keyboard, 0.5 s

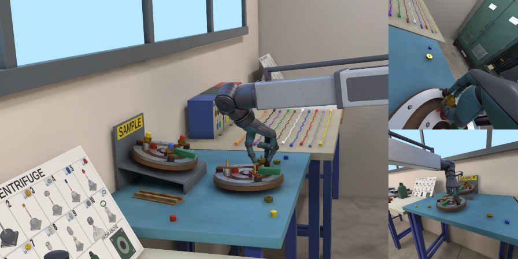R 188 446 1631, 0 100 0, 93 0 36, 29, tips 14 25 122, 23 69 124, 5 69 123, -8 30 71, -18 31 62. Base. Camera 1369, -1 21 98, 100 4 0

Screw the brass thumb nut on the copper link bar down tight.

> r1 q53 x2 thumb 0 2 0 ring -1 2 5 little 0 0 3
